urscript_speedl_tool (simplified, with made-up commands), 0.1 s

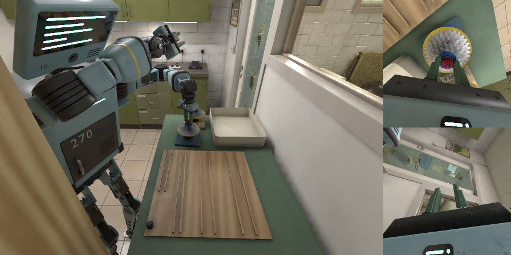R -50 109 843, 44 -2 90, -49 -84 22, 29. L -12 548 899, 0 100 1, -70 -1 71, 31. Base. Camera 688, 1 55 83, 100 -1 0

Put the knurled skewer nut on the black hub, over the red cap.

right: speedl(in_tool([0.000, 0.000, 0.000, 0.00, 0.00, 0.00]), a=5)
right: rq_move(187)
left: speedl(in_tool([0.000, 0.002, -0.066, 0.00, 0.00, 0.00]), a=5)
left: rq_move(183)
set_base([0.000, 0.000, 0.00])
